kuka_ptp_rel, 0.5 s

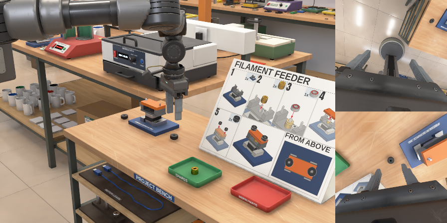R joints 96 47 -113 91 -71 3 -22, 537 -394 92, 1 0 -100, 41 91 0, 56. L joints 127 18 -96 129 -71 31 -156, 373 104 334, 0 0 -100, 0 -100 0, 110. Torso joints 790. Base. Camera -421 -1260 596, 68 64 -36, 68 -73 -1

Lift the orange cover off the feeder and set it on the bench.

R: PTP_REL {A1 4.25, A2 -10.40, A3 -1.99, A4 0.53, A5 0.47, A6 4.09, A7 57.41}
L: PTP_REL {A1 0.13, A2 -0.08, A3 0.08, A4 -0.08, A5 -0.02, A6 0.18, A7 0.03}
SET_torso({t1 -0.9})
